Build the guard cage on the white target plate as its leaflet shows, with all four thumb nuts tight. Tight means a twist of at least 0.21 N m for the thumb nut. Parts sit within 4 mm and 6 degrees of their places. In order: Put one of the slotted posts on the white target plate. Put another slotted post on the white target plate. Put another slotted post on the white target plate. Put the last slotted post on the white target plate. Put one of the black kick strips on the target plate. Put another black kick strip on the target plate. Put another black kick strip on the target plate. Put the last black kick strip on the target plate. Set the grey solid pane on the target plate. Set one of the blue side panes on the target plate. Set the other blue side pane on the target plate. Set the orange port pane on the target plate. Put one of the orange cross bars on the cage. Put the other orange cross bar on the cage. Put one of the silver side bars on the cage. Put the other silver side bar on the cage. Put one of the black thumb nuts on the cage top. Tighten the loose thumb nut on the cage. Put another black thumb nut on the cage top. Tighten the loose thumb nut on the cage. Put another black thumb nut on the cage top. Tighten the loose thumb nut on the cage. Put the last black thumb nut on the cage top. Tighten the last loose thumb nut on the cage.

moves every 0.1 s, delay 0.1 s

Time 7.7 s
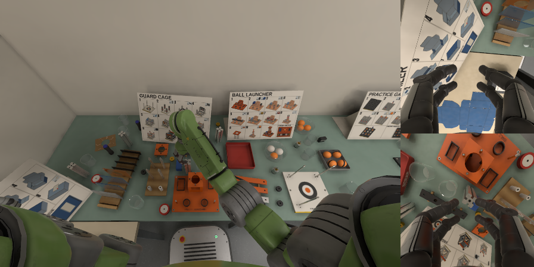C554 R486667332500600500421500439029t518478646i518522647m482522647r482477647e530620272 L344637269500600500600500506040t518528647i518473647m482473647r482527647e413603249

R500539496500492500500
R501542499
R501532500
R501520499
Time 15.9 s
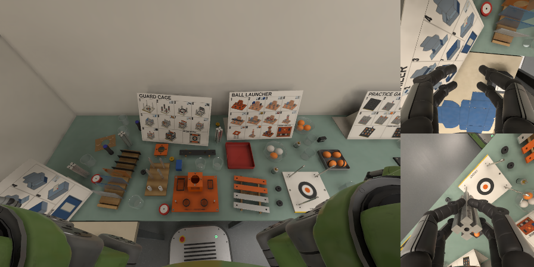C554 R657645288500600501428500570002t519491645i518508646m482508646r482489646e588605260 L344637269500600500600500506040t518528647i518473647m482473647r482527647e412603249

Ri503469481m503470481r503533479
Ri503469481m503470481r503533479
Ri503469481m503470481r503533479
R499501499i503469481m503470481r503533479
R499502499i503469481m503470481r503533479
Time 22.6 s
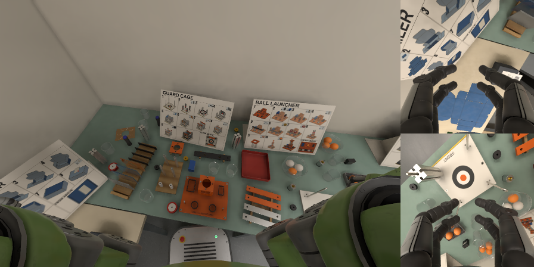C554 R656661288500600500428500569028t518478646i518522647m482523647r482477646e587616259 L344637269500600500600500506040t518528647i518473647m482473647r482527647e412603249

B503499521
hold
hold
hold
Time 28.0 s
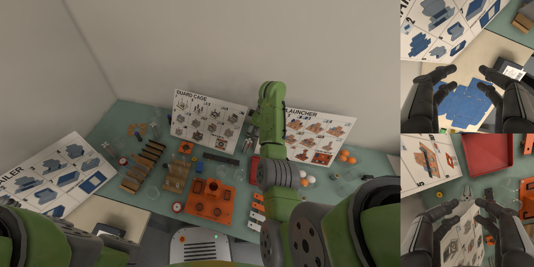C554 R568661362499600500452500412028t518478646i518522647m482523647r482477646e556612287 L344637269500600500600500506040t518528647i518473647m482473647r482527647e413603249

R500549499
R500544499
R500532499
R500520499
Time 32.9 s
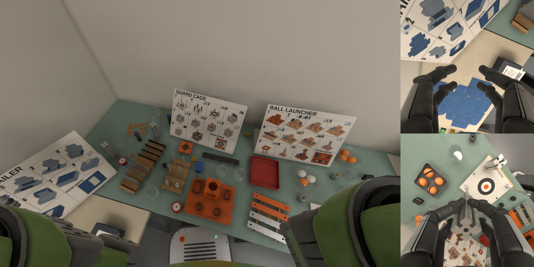C554 R676645271499600500414500450001t520491645i518508645m482508645r482488646e603600256 L343636269500600500600500506040t518528647i518473647m482473647r482527647e412602249

Rt497520489i502469480m502469481r502532481
Ri502469480m502469481r502532481
Ri502468480m502469481r502532481
R500499499i502468480m502469481r502532481
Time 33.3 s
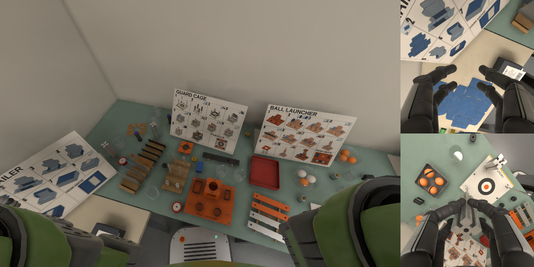C554 R676645271500600500414500450001t520491645i518508645m482508645r482488646e603600256 L344637269500600500600500506040t518528647i518473647m482473647r482527647e412602249

Ri502468480m502469480r502532481
Ri502468480m502469480r502532481
Ri502468480m502469481r502532481
Ri502468480m502469481r502532481
R499499499i502468480m502469481r502532481
R498499498500499500500i502468480m502469480r502532481
R497499498500498500500i502468480m502469480r502532481
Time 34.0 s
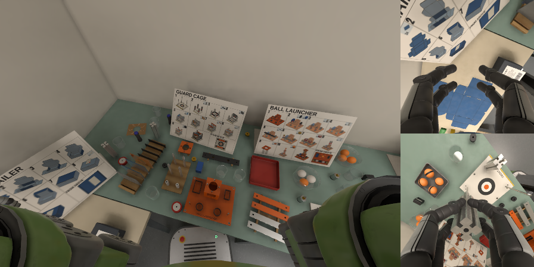C554 R676645271500600500414500450001t520491645i518508645m482508645r482488646e603600256 L344637269500600500600500506040t518528647i518473647m482473647r482527647e412602249

R496500498500498500500i502468480m502469481r502532481
R497502499i502468480m502469481r502532481
R499503499i502468479m502469480r502532480
R500504499i502468479m502469480r502532480
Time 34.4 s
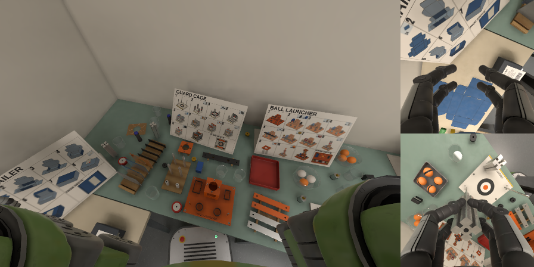C554 R675645271500600500415500448001t520491645i518508645m482508645r482488646e601601255 L344637269500600500600500506040t518528647i518473647m482473647r482527647e412602249

R500505499i502468479m502469480r502532480
R500505499i502469480m502469480r502532481
R499505499i502469480m502469480r502532481
R499505499i502469480m503469480r503532481
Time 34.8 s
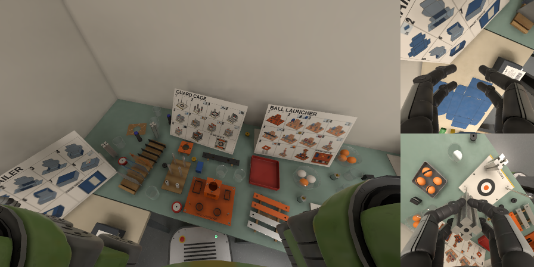C554 R675648271500600500415500448001t520491645i518508645m482508645r482488646e601602255 L344637269500600500600500506040t518528647i518473647m482473647r482527647e412602249

R500504499i503468479m503469480r503532480
R501503500i503468479m503469480r503532480
R500502499i503469480m503469480r503532481
R498502498i503469480m503469480r503532481
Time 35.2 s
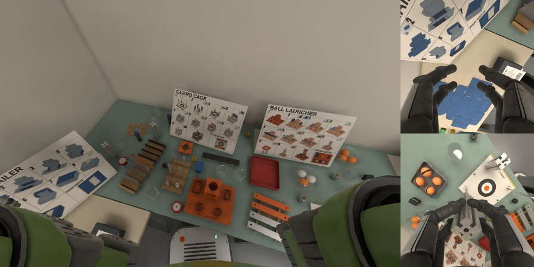C554 R675650271500600500415500448001t520491645i518508645m482508645r482488645e601603255 L344637269500600500600500506040t518528647i518473647m482473647r482527647e412602249

R497502498i503469480m503469480r503532481
R499502499t497519489i503468479m503469480r503532480
R500501499i503468479m503469480r503532480
R500500499i503468479m503469480r503532480
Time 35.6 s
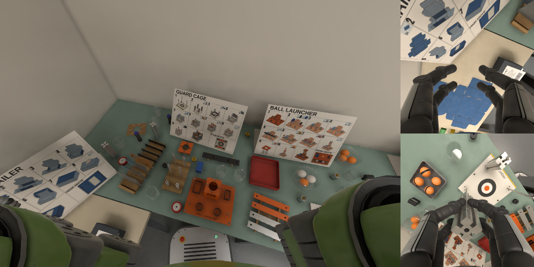C554 R675651271500600500415500448001t519491645i518508645m482508645r482488645e601604255 L344637269500600500600500506040t518528647i518473647m482473647r482527647e412602249

Ri503468480m503469480r503532481
Ri503468480m503469481r503532481
Ri503468479m503469480r503532480
R500501499i503468479m503469480r503532480
R500505499i503469480m503469480r503532481
R499511499i503469480m503469480r503532481
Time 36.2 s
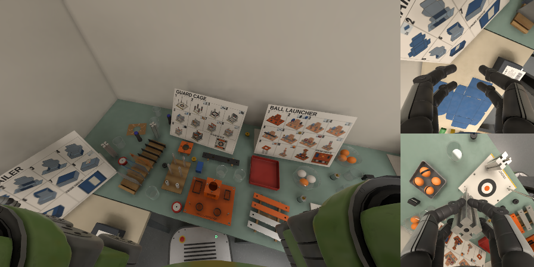C554 R675651271500600500415500448001t519491645i518508645m482508645r482488645e601605255 L344637269500600500600500506040t518528647i518473647m482473647r482527647e412602249

R499519499i503469480m503469480r503532481
R499528499i503468479m503469480r503532480
R500536499i503468479m503469480r503532480e498513499
R499541499i503468479m503469480r503532480
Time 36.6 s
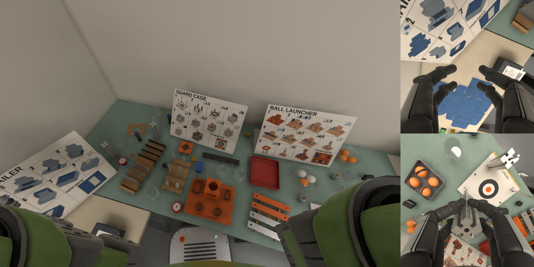C554 R675660271500600500415500448001t519491645i518508645m482508645r482488646e600609255 L344637269500600500600500506040t518528647i518473647m482473647r482527647e412602249

R499543499500500500500i503469480m503469480r503532480
R499539499i503469480m503469480r503532480
R498532499i503469480m503469480r503532480
R498523498i503469480m503469480r503532480
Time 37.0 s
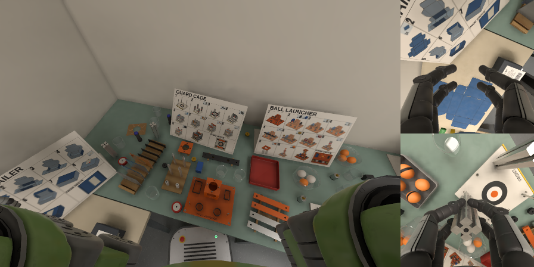C554 R675678271499600500415499448001t519491645i518508645m482508645r482488645e600616255 L343637269500600500600500506040t518528647i518473647m482473647r482527647e412603249

R499515499i503469480m504469480r504532480
R499508499i504469480m504469480r504532480
Ri504469480m504469480r504532480
Ri504469480m504469480r504532480
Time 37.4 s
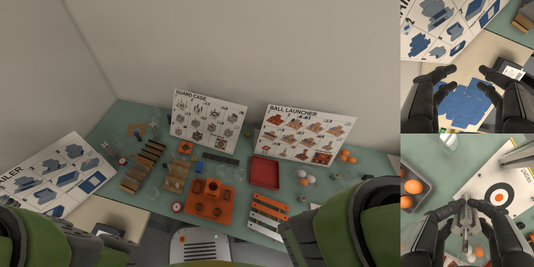C554 R675685271500600500415500448001t519491645i518508645m482508645r482488645e600618255 L343637269500600500600500506040t518528647i518473647m482473647r482527647e412603249

Ri504469480m504469480r504532480
Ri504469480m504469480r504532480
Rt498510495i502483492m502483492r502518492 L502500504t500495500i500505500m500505500r500495500
Rt500501500i500499500m500499500r500501500 L505500511
R499499499t500499500i500501500m500501500r500499500 L511499524t500499500i500501500m500501500r500499500
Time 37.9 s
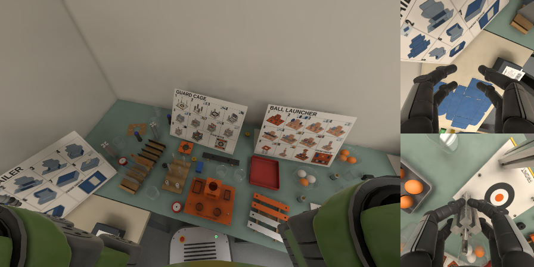C554 R675685271500600500415500448002t519490645i518508646m482508646r482488646e600618255 L344637271500600500600500506035t518526647i518475647m482475647r482525647e413603250

Rt500499500i500502500m500502500r500499500 L519499540t500495499i500508498m500508498r500492498
Rt499499499i500502499m500502499r500499499 L526498552t500499500i500501500m500501500r500499500
Rt499498499i500502499m500503499r500499499 L528497558500499500500t500496499i500506499m500506499r500494499
R499495499t499491500i500512500m500512500r500492500 L528498559t500500501i500498501m500498501r500502501
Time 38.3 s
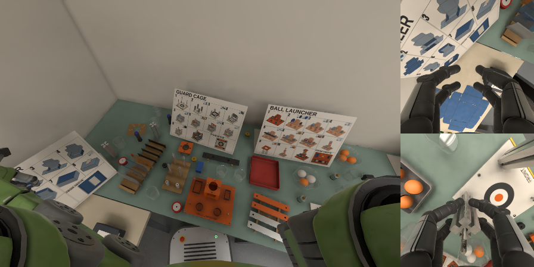C554 R675685271500600500415500448007t520487646i518510646m482511645r482485646e600618255 L353636289499600499600501506027t518522646i518479646m482479646r482521646e417601255

R499485499t499488501i500515501m500514501r500490501 L528498559e505496523
R500470499i500511501m500510501e500495500 L528498558e503497525
R499453499t499497501i500504501m500504501r500498501 L527498558501499499500t500501500
R497443500t500501500r500501500 L527498558
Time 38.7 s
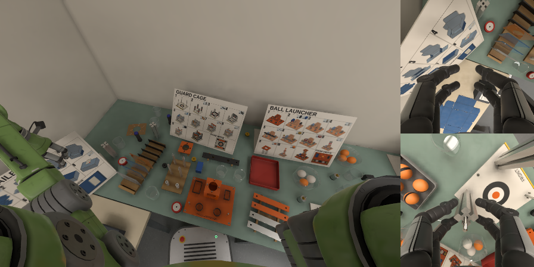C554 R675676271500600500415500448031t519476646i518523646m482523646r482476647e599617255 L366635315499600499600501507028t518522647i518478647m482478647r482522647e419598265

R494441502 L528498559
R485448510 L527504557
R472455520 L526513554
R460462527 L520528543502499500500
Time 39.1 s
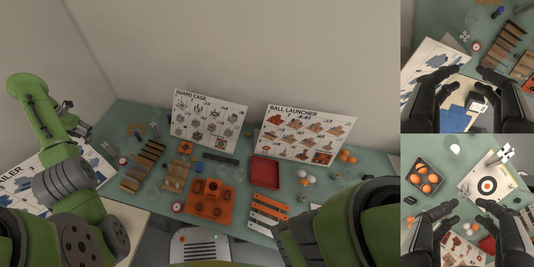C554 R672655273501600500415501448030t519477646i518523647m482523647r482477647e598609256 L377636338500600499600500508029t518523647i518478647m482478647r482522647e420594279

R454466531 L512543527
R459471527e476480507 L504550512
R471480518e483482505 L500551502
R483489509 L499543498
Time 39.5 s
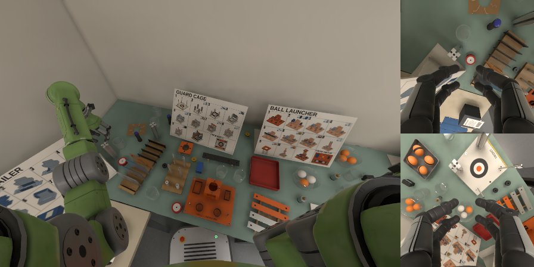C554 R654640286501600500415501448029t519477646i518523647m482523647r482477647e586603258 L384655351501600499600500509029t518523647i518478647m482478647r482522647e422602285

R493497503 L500530497
L500515498
hold
hold
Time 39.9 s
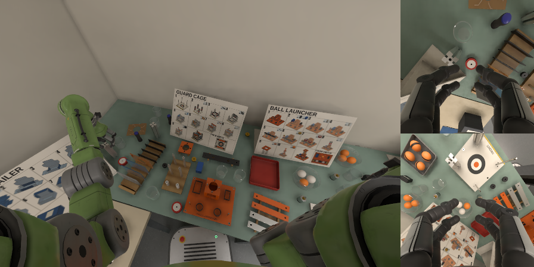C554 R650638288500600500415500448029t519477646i518523647m482523647r482477647e583600259 L384666352500600500600500509029t518523647i518478647m482478647r482522647e423609285

hold
R499499499
hold
hold
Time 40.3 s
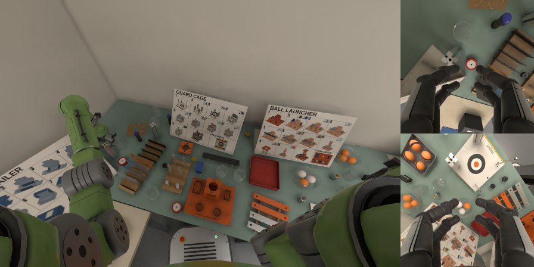C554 R650638288500600500415500448029t519477646i518523647m482523647r482477647e584600259 L384666351500600500600500509029t518523647i518478647m482478647r482522647e423609285

R500499499 L499500499
hold
R499499499 L499500498
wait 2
L499491499
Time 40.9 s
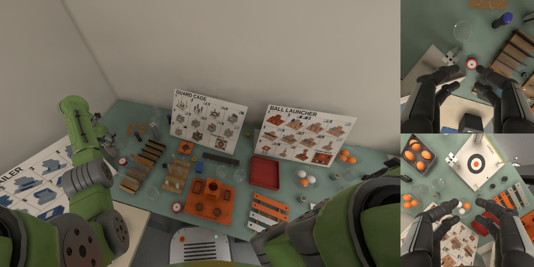C554 R650638288500600500415500448029t519477646i518523647m482523647r482477647e583600259 L383667351500600500600500509029t518523647i518478647m482478647r482522647e422609285

L500480499
L500464499
L499451500
L494442503e493468511
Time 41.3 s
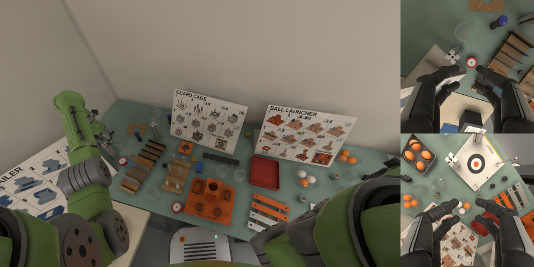C554 R650638288500600500415500448029t519477646i518523647m482523647r482477647e583600259 L383658351500600500600500509029t518523647i518478647m482478647r482522647e422605285

L487442505499499500500
L478457509499498500500
L474478511499497500500
L480505508500498500500
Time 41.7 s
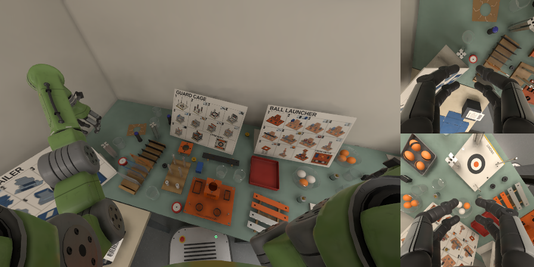C554 R650638288500600500415500448029t519477646i518523647m482523647r482477647e583600259 L379638353499600500600500510029t518523647i518478647m482478647r482522647e418591290

L491528503
L498544499
L500550498
L501551498
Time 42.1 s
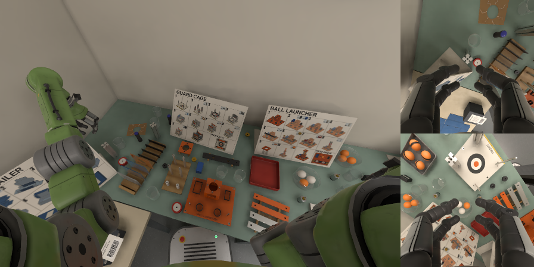C554 R650638288500600500415500448029t519477646i518523647m482523647r482477647e584600258 L373646356500600499599500512029t518523647i518478647m482478647r482522647e415594292

L501552499
L500552499
L498556497
L495554497m500494501
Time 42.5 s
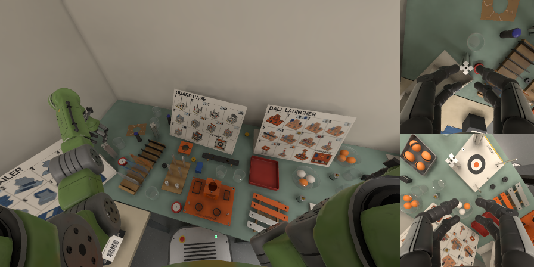C554 R650639288500600500415500448029t519477646i518523647m482523647r482477647e582600259 L373667357499600499599501512029t518523647i518478647m482482646r482522647e414604293

L496544498m500497500
L499531498m500499500
L502518498e500511500
L502507498
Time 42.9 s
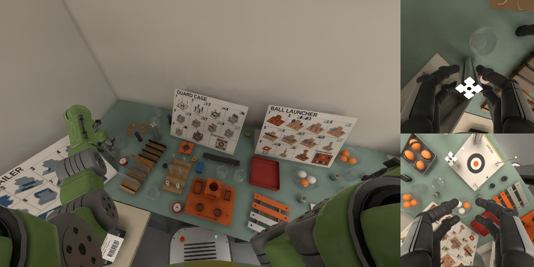C554 R651638288500600500415500448029t519477646i518523647m482523647r482477647e584600258 L373685356500600499599500512029t518523647i518478647m482477647r482522647e415609293

L502502499
hold
hold
hold
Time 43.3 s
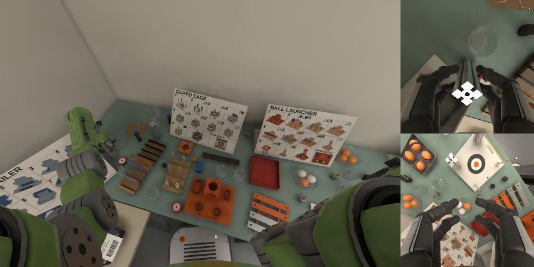C554 R650637288500600500415500448029t519477646i518523647m482523647r482477647e583599259 L373687356500600500599500512029t518523647i518478647m482477647r482522647e414610293

hold
Lt500494500i500505500m500506500r500495500
L501500499
Lt500494500i500506500m500506500r500495500
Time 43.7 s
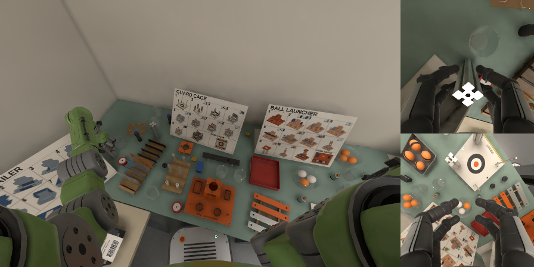C554 R650637288500600500415500448029t519477646i518523647m482523647r482477647e584599259 L373687356500600500599500512027t518522647i518479647m482478647r482521647e415610293

L500500499t500494500i500506500m500506500r500494500
Lt500494500i500506500m500506500r500495500
Lt500494500i500506500m500506500r500494500
Lt500494500i500506500m500506500r500494500
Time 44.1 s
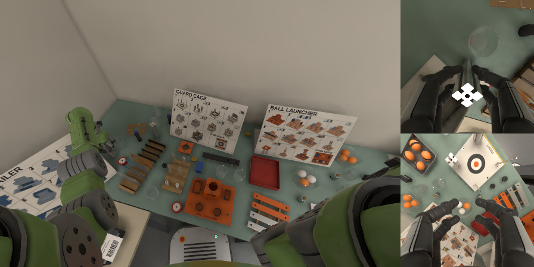C554 R650637288500600500415500448029t519477646i518523647m482523647r482477647e583599259 L373687356500600500599500512014t518514647i518485647m482485647r482515647e414610293

Lt500499500i500503500m500501500r500499500
Lt500490495i500514493m500514493r500486493
L500498499t500482490i500526485m500527485r500474486
L502491500t500475485i500534478m500535478r500466478
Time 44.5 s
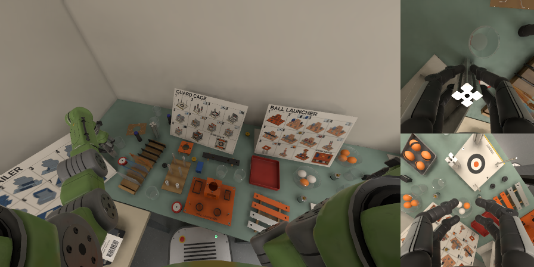C554 R650637288500600500415500448029t519477646i518523647m482523647r482477647e583599259 L373687356500600500599500512006t519511647i518489647m482488647r482512647e414610293

L504481501i500532480m500533480r500467480
L508466502t499478487
L512452503t498479488
L519447501e510488499
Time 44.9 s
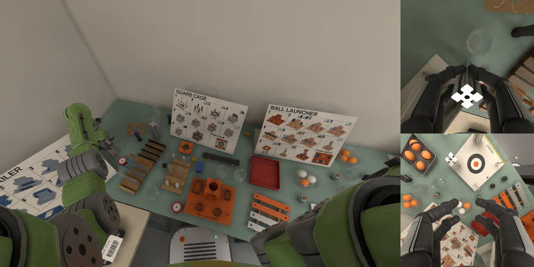C554 R650637288500600500415500448029t519477646i518523647m482523647r482477647e584599259 L375679357500600500599500512001t520507645i518491646m482491646r482510646e416609292

L526450498e513491497
L537460496
L547470494
L554480494
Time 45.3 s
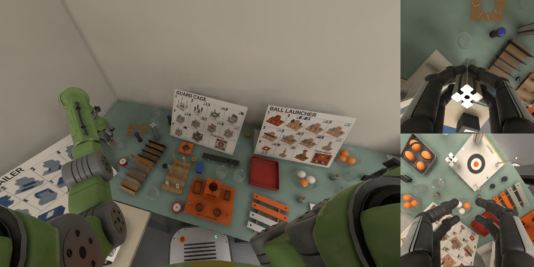C554 R650639288500600500415500448029t519477646i518523647m482523647r482477647e583601259 L386661357499600501599501512001t520507645i518491646m482491646r482510646e423607289

L557486495
L559493495
L557498496
L542501498
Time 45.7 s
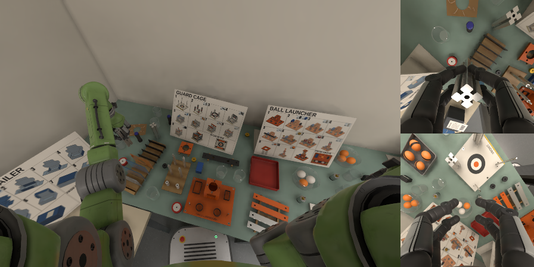C554 R650639288500600500415500448029t519477646i518523647m482523647r482477647e583601259 L410654355499600501599501512001t520507645i518491646m482491646r482510646e435607283

L526502498
L512501499
hold
hold
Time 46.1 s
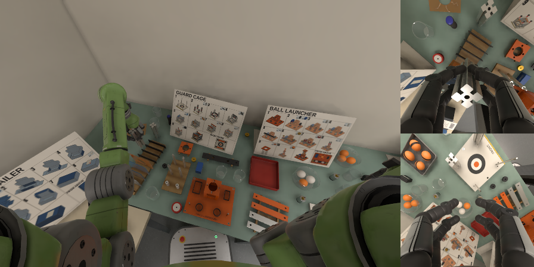C554 R650639288500600500415500448029t519477646i518523647m482523647r482477647e583600259 L423655355499600500599501512001t520507645i518491646m482491646r482510646e440607281

hold
B499500499
B494500489
L500499498 B485499472
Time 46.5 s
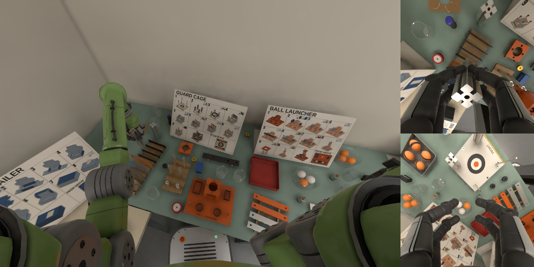C554 R650639288500600500415500448029t519477646i518523647m482523647r482477647e583600259 L423655355500600500599500512001t520507645i518491646m482491646r482510646e440606281

B475499455
B470500447
Li501531480m501531480r501468480 B471500449
Li501531480m501531480r501468480 B477499460
